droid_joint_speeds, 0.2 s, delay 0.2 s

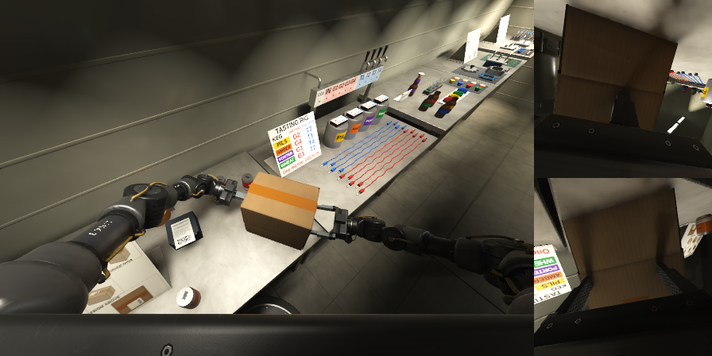R joints 37 52 -88 86 6 33 45, 470 -198 114, 32 92 -24, -94 33 0, 110. L joints 57 15 -108 32 -2 74 -132, 568 80 114, -20 -95 -25, 98 -20 1, 0. Torso joints 874. Base. Head 0 50. Camera 128 0 785, 64 0 -77, 0 -100 0

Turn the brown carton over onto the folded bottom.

[0.00, 0.12, 0.04, 0.23, 0.12, -0.01, -0.22, 0.00, 0.07, 0.20, 0.11, 0.44, 0.00, -0.11, 0.08, 1.00, -0.001, 0.000, 0.000, 0.00, 0.00, 0.00]
